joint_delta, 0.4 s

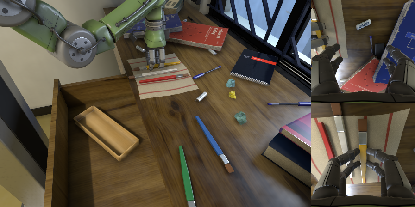R joints -31 15 10 81 131 133 74, 468 32 817, 0 0 -100, 4 100 0, 13, tips 18 -14 146, 18 15 146, -18 14 146, -18 -14 146. L joints -2 -10 66 50 49 -133 -41, 516 184 888, 0 0 -100, 4 100 0, 110, tips 18 63 147, 18 -63 147, -18 -63 147, -18 63 147. Torso joints 736. Base. Camera 265 -617 1256, 22 69 -69, 95 -30 0

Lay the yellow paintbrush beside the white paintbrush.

R501496503504496506495487t500502499i500496499m500495498r500505498 L500500500500500500500501t500500500i500500500m500500500r500500500 B500500500
